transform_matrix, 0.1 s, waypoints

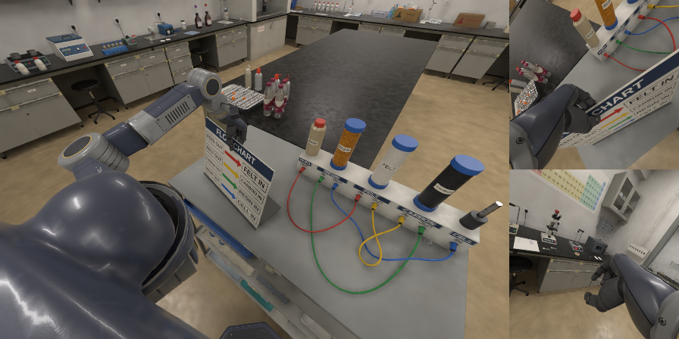R 198 -539 262, -11 -54 -84, -56 -66 50, 15, tips 15 26 124, 15 69 126, 7 43 74, -10 40 66, -22 39 59. L 462 445 252, -26 5 -97, -95 18 26, 2, tips 15 -43 123, 21 -62 125, 4 -58 124, -13 -57 122, -27 -58 109. Base. Head 39 46. Camera 96 53 692, 54 44 -72, 63 -78 0
right matrix: 0.823 -0.557 -0.112 0.198 -0.522 -0.664 -0.536 -0.539 0.224 0.500 -0.837 0.262; gripper: 0.015; thumb: 0.015 0.026 0.124; index: 0.015 0.069 0.126; middle: 0.007 0.043 0.074; ring: -0.010 0.040 0.066; little: -0.022 0.039 0.059
left matrix: -0.189 -0.948 -0.256 0.462 -0.982 0.183 0.049 0.445 0.000 0.260 -0.965 0.252; gripper: 0.002; thumb: 0.015 -0.043 0.123; index: 0.021 -0.062 0.125; middle: 0.004 -0.058 0.124; ring: -0.013 -0.057 0.122; little: -0.027 -0.058 0.109
base: 0.000 0.000 0.000
head: 0.679 0.802

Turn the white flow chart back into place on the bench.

right matrix: 0.823 -0.557 -0.113 0.198 -0.523 -0.665 -0.534 -0.540 0.222 0.498 -0.838 0.262; thumb: 0.014 0.026 0.124; index: 0.015 0.070 0.126; ring: -0.010 0.040 0.065; little: -0.021 0.039 0.060
left matrix: -0.192 -0.948 -0.255 0.477 -0.981 0.184 0.052 0.441 -0.002 0.260 -0.966 0.247; gripper: 0.000; thumb: 0.016 -0.067 0.112; index: 0.020 -0.045 0.119; middle: 0.004 -0.054 0.122; ring: -0.012 -0.055 0.120
head: 0.675 0.802
